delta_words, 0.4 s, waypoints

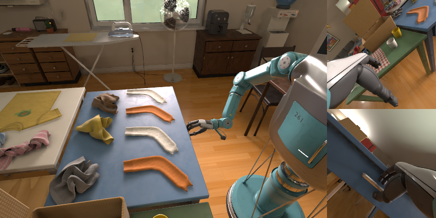R 159 741 703, -81 57 -13, -57 -82 -8, 34, tips 15 23 124, 21 71 125, 4 71 125. L 370 539 20, 0 100 0, 99 0 15, 96, tips 15 12 123, 21 -106 124, 4 -106 125. Base. Camera 785, 0 63 78, 100 -1 0

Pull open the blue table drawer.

R left 8 down 6 near 2 tipaway 0 open 1t500500501i500500500m500500500 L right 0 B500500500
